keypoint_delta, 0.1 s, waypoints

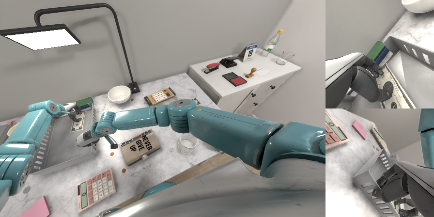R -349 535 204, -27 94 21, -91 -18 -38, 0, tips 15 39 124, 22 52 126, 4 53 124. L -524 569 383, -4 100 -3, 27 -2 -96, 44, tips 15 -16 124, 21 -73 125, 4 -77 125. Base. Head -20 52. Camera 588, 0 79 62, 100 0 0

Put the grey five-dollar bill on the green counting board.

R502500498504501502496499498t502514494i498488495m500497498 L500504499500500494497500504t500500500i500491501m500499500 B500499500 E502500
